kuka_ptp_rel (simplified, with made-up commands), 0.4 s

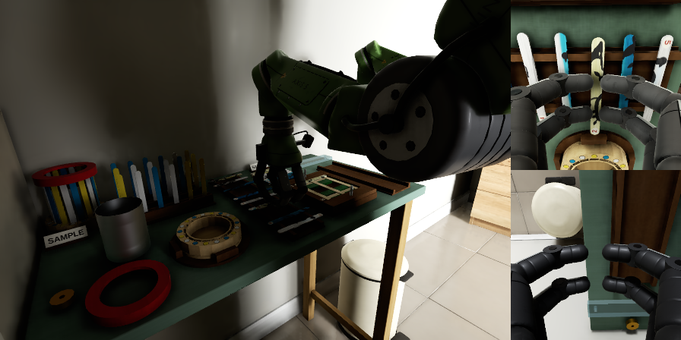R joints 7 -13 49 75 121 147 22, 466 -247 70, 0 0 -100, -2 100 0, 12, tips 18 -14 131, 18 14 130, -18 14 131, -18 -14 130. L joints -11 -36 61 79 48 -131 58, 384 136 31, 0 0 -100, -100 1 0, 6, tips 18 11 130, 18 -10 131, -18 -11 131, -18 11 131. Torso joints 712. Base. Camera -18 440 280, 81 -50 -33, -54 -84 -4

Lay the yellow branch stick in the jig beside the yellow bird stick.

R: PTP_REL {A1 0.00, A2 0.12, A3 -0.06, A4 -0.10, A5 0.02, A6 -0.03, A7 0.03}
R: GRIP(11.9)
L: PTP_REL {A1 -8.78, A2 2.52, A3 5.27, A4 -4.61, A5 0.34, A6 -1.86, A7 10.45}
L: GRIP(0.0)
